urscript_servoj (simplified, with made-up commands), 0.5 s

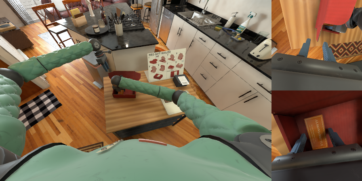R joints 45 15 -74 98 32 -93 78, 673 126 29, 25 -2 -97, -8 -100 0, 67. L joints 70 47 -79 95 94 -85 -47, 782 230 217, -20 -24 -95, -98 7 19, 38. Torso joints 829. Base. Head -3 54. Camera 138 1 777, 57 -3 -82, -5 -100 0
right: servoj([0.7786, 0.2569, -1.2969, 1.7096, 0.5579, -1.6260, 1.3537])
right: rq_move(100)
left: servoj([1.2278, 0.8234, -1.3775, 1.6587, 1.6399, -1.4908, -0.8211])
left: rq_move(167)
set_torso([0.829])
set_base([0.000, 0.000, 0.0000])
set_head([-0.0454, 0.9489])

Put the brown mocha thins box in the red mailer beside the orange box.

right: servoj([0.8403, 0.4031, -1.2776, 1.9074, 0.6818, -1.6322, 1.1430])
left: servoj([1.2292, 0.8225, -1.3776, 1.6602, 1.6396, -1.4920, -0.8183])
set_base([0.000, 0.000, -0.0003])
set_head([-0.0434, 0.9460])
